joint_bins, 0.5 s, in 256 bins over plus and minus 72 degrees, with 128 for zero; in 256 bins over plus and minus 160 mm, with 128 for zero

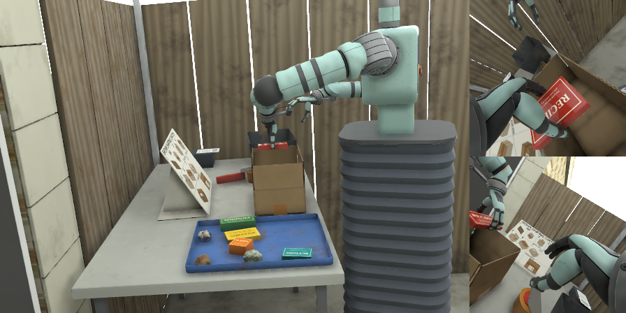R joints -13 55 -1 118 102 -34 -20, 389 -290 287, 34 47 -82, 77 36 53, 52, tips 13 7 104, 18 71 105, 3 72 105. L joints 68 36 -78 98 86 -60 22, 409 -4 234, -5 13 -99, -31 94 14, 70, tips 12 2 104, 18 -80 105, 3 -81 105. Torso joints 410. Base. Camera -115 1678 660, 36 -90 -25, -93 -35 -8

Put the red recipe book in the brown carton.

128 128 128 128 129 128 127 162 128 128 128 128 128 128 128 128 128 110 110 121 97 113 145 109 173 129 128 129 128 128 128 128 128 128 128 128 128 128
